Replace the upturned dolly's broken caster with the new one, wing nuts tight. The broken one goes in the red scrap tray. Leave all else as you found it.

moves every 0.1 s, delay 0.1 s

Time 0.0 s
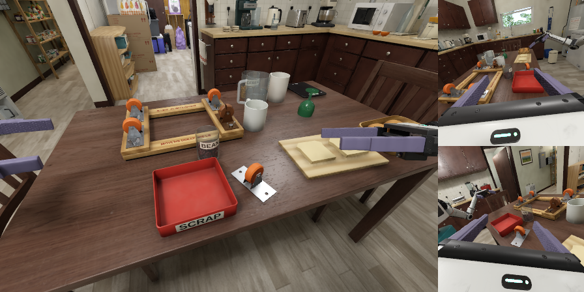C538 R564561332404516522527542587128e624579248 L418554320586517548548501413128e384591236 E500538

hold
R500497500 L500497500
R500491500e500491500 L500491500e500491500
R500482500e500482500 L500482500e500482500
R500476500e500477500 L500476500e499477500
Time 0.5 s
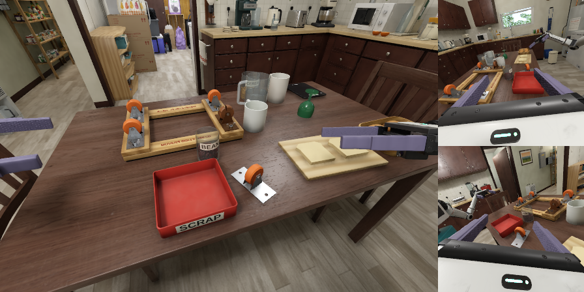C538 R564560332404516522527542587128e624580248 L418553320586517548548501413128e384592236 E500538

R500475500e501477501 L500475500e499477501
R500477500e500478501 L500477500e499478501
R500479500e500479500 L500479500e500479500
R500482500e500480499 L500482500e501481499
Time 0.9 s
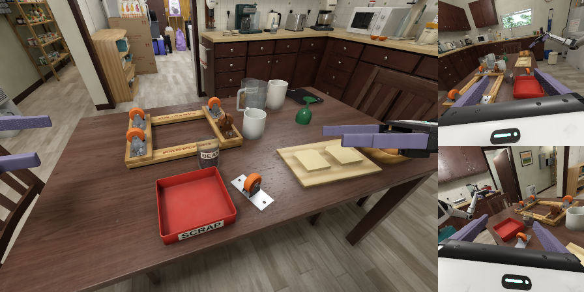C538 R564559332404516522527542587128e624579249 L418552320586517548548501413128e384591236 E500538

R500488500e499484498 L500488500e503485498
hold
hold
hold
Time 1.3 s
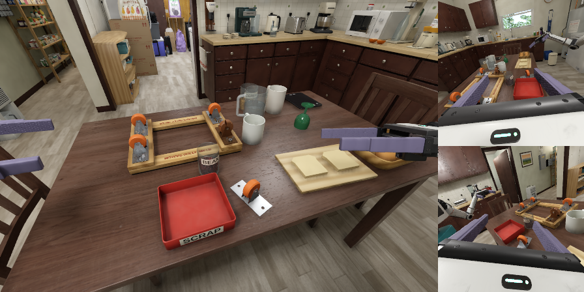C538 R564561332404516522527542587128e624579248 L418554320586517548548501413128e384591236 E500538

hold
hold
B502500502
B509500511
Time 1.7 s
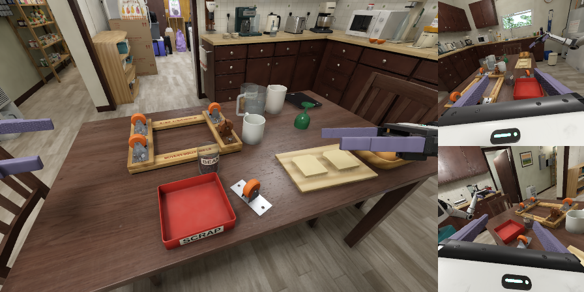C538 R564561332404516522527542587128e624579248 L418554320586517548548501413128e384591236 E500538

B519500526
R499501502 L499501501 B531501542
B540502554
R498500502 L499501500 B547503563
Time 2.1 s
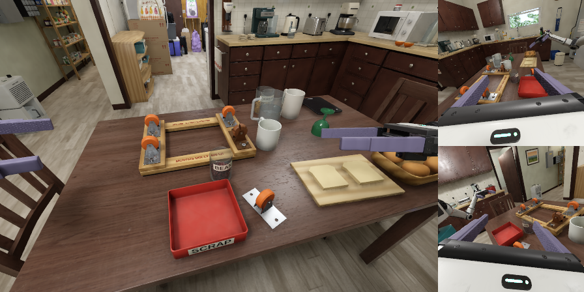C538 R564561332404516522527542587128e625579244 L418553320586517548549501413128e385591236 E500538

L499500500 B552503568
L499500500 B553503571
B552503569
B547503564
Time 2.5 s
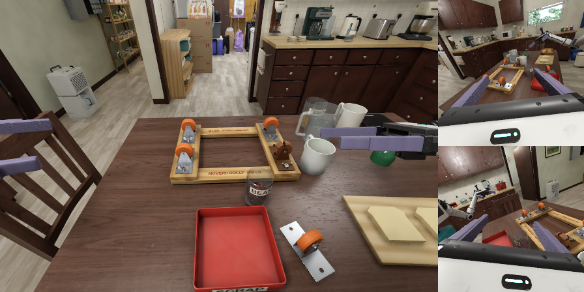C539 R563561333404516522527542587128e625579242 L418554319586518548549501413128e385591236 E500538

B541503555
B532502544
B522501530
R502499498 L501499500 B510500514
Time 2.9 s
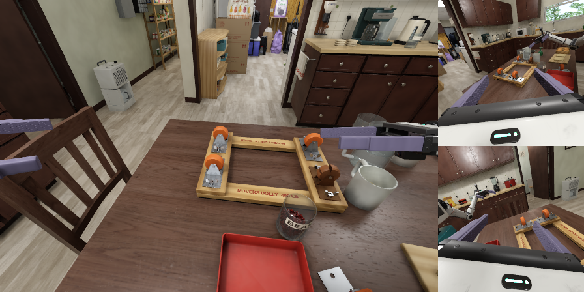C539 R564561332404516522527542587128e624579246 L418554319586517548548501413128e385591235 E500538

L502499500
hold
hold
hold
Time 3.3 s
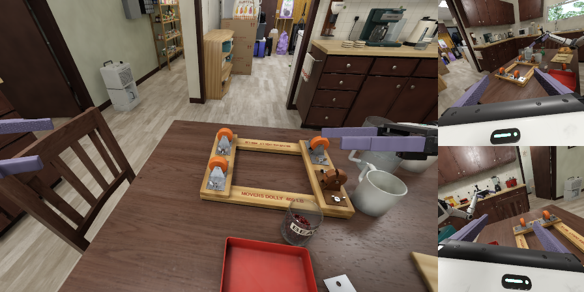C538 R564560332404516522527542587128e624579249 L418553320586517548548501413128e384591236 E500538

hold
hold
E488505
E461516
E429530
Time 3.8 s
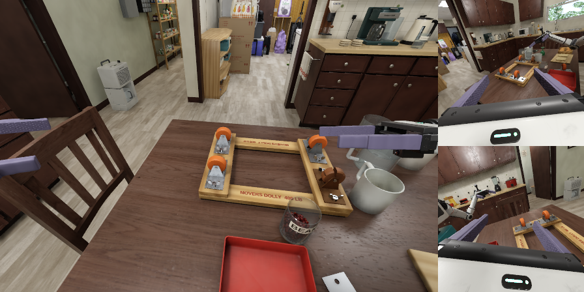C539 R561560334403516520525542587128e623579252 L416553318585517550551501414128e384591233 E499539

E407539
E405540
E425532
hold
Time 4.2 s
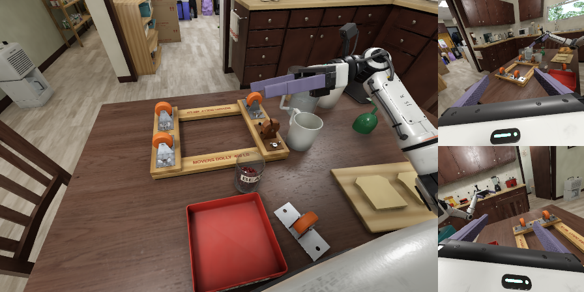C548 R519557350403516483492542590128e606575295 L389550282561517577578501438128e390587192 E478548

hold
hold
hold
hold
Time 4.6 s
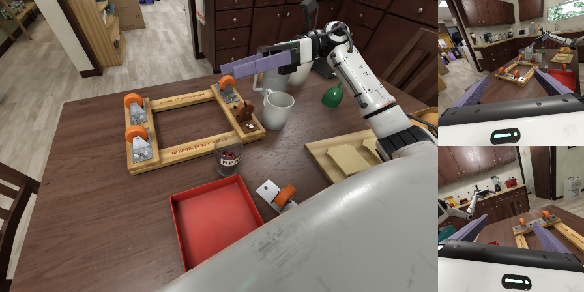C551 R506556352405516473482542589128e599574307 L384549271553517583584501446128e394586181 E471550

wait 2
R503505501496501495460
R506510503491502490460
R507513504486504485460
R508515504483506481500
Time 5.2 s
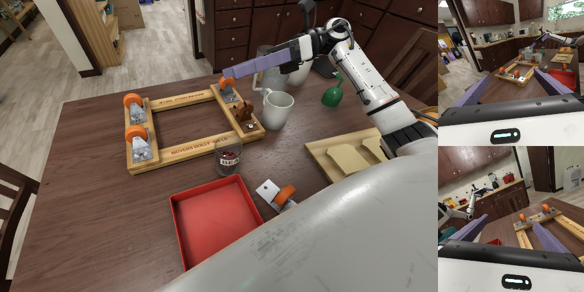C551 R507559352406523473489552585123e600572307 L384549271553517583584501446128e394586181 E471550

R509515504480509478460
R509515504479512476460
R509514504479514475460
R509514504479515475460
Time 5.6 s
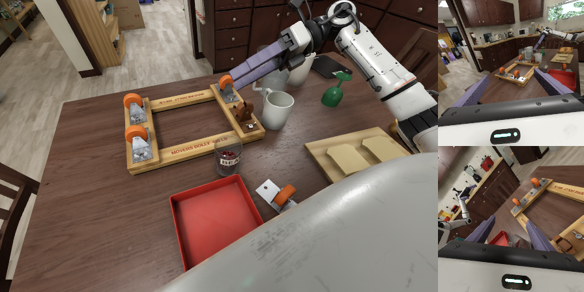C551 R511565354414546476521573565088e604563309 L384549271553517583584501446128e394586181 E471550

R509513504480517476460
R509513505482519476500
R509512504483521476500
R509512503484522477500
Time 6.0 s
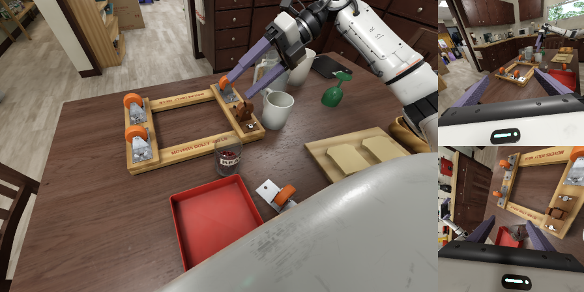C551 R516572356432571481566570527074e603554314 L384549271553517583584501446128e394586181 E471550

R509512504486524477460
R509511504487525478478
R510511504489526478500
R510512504491527478500
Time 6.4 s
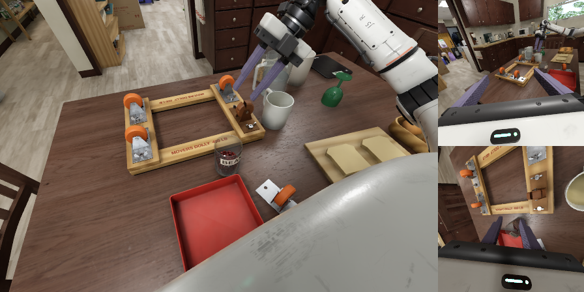C551 R519576358450586486587549491043e600551317 L384549271553517583584501446128e394586181 E471550

R511511505493528479500
R511511505495529480500e490489508
R511511505497529481500e492486507
R511511504498528482500e491486507
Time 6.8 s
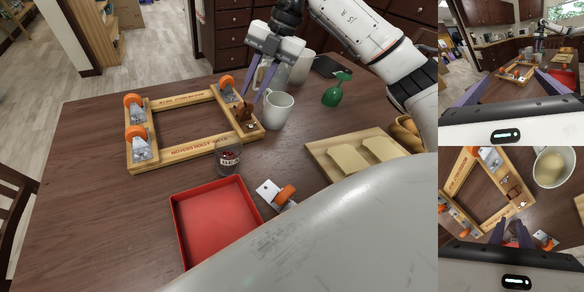C551 R524581360475597493584518450030e595548321 L384549271553517583584501446128e394586181 E471550

R509512504500526484500e492486506
R508512504501522487500e494491504
R507513502501517491500
R505515502501511494500
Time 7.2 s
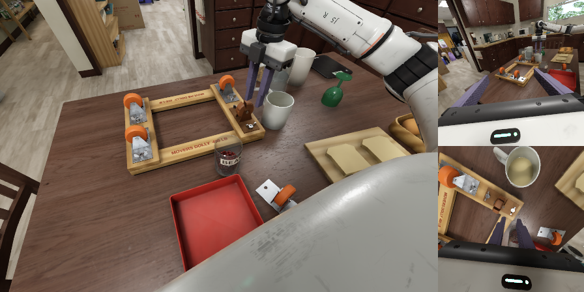C551 R528586361495600499563502423030e591542323 L384549271553517583584501446128e394586181 E471550

R502513501501505496500
R500509500
R500506500
hold
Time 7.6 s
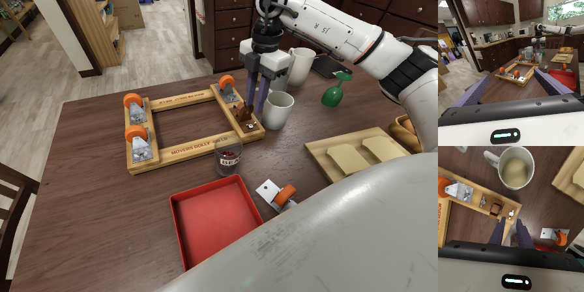C551 R529591362500600500558500418030e590544324 L384549271553517583584501446128e394586181 E471550

R500501500
hold
hold
R500510500500501500500
R500522500
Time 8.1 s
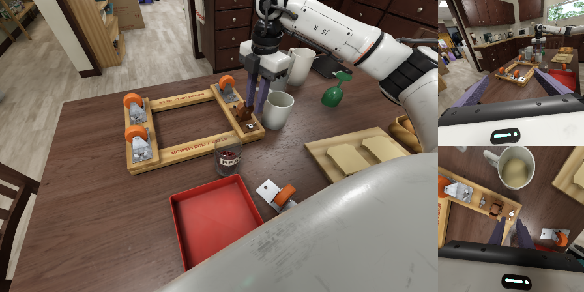C551 R529593362500600500557500418030e590544323 L384549271553517583584501446128e394586181 E471550

R501531499
R501533499
R500531499
R500526500
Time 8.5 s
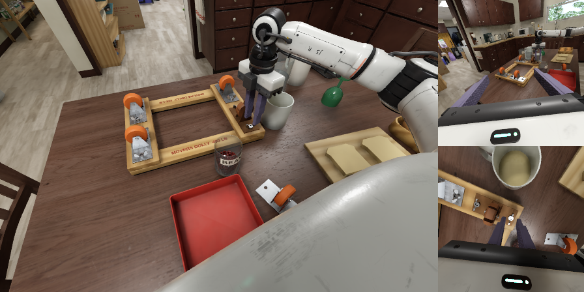C551 R529605361500600500557500418030e592548322 L384549271553517583584501446128e394586181 E471550

R500518500500501500500
R500511500
R500506500
hold
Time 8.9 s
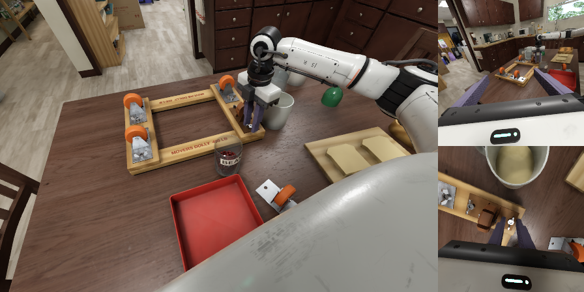C551 R529613361500600500556500417030e592551321 L384549271553517583584501446128e394586181 E471550

hold
R500499500500500500470
hold
hold
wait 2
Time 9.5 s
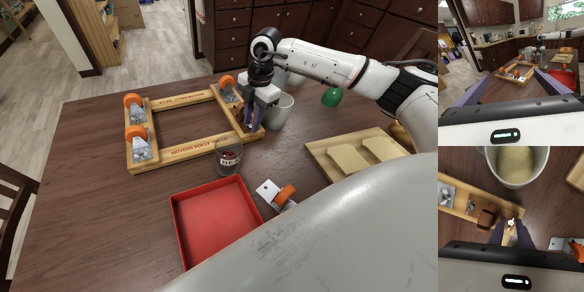C551 R529612361500600500556500417025e592551321 L384549271553517583584501446128e394586181 E471550

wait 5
R500500499
hold
hold
R500500499500482500500
R500500499500463500500
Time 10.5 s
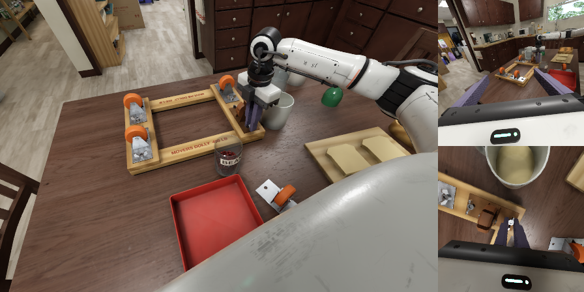C551 R529612361500600500556500417014e592551321 L384549271553517583584501446128e394586181 E471550

R501500499500456500500
R500500499500456500500
R500500499500456500500
R500500499500455500500
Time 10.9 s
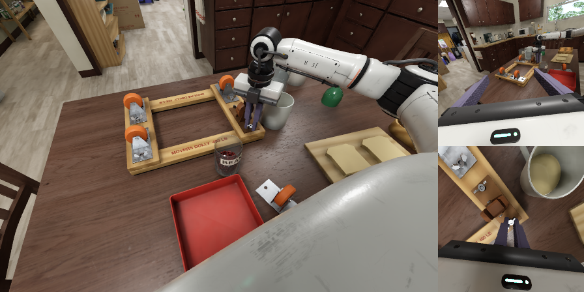C551 R529612361500600500593500462014e592550321 L384549271553517583584501446128e394586181 E471550

R500500499500455500500
R500500499500459500532
R500500499500475500500
R500500499500491500500
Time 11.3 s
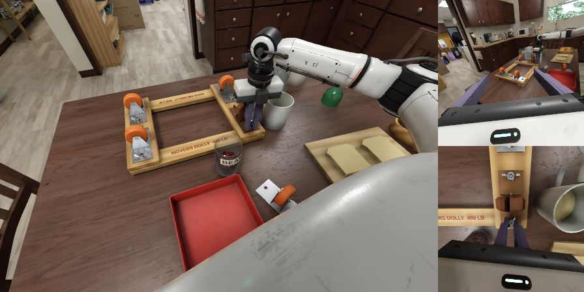C551 R529612361500600500595500530014e593550321 L384549271553517583584501446128e394586181 E471550

hold
hold
hold
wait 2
R498496498
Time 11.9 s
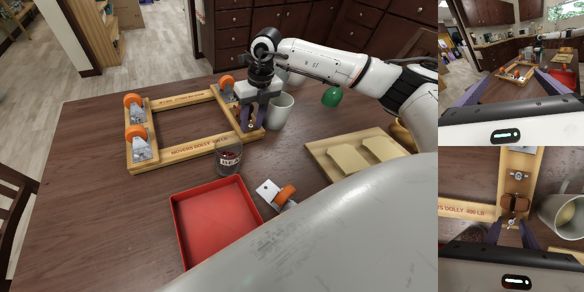C551 R529612361500600500594500534046e593550321 L384549271553517583584501446128e394586181 E471550

R494492498
R486492508
R481496517499500500500
R482499512
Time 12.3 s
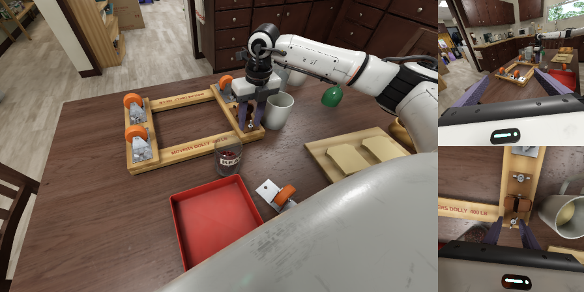C551 R525610363500600500594500533046e587550324 L384549271553517583584501446128e394586181 E471550

R485499502
R487499495
R486499490
R490500485
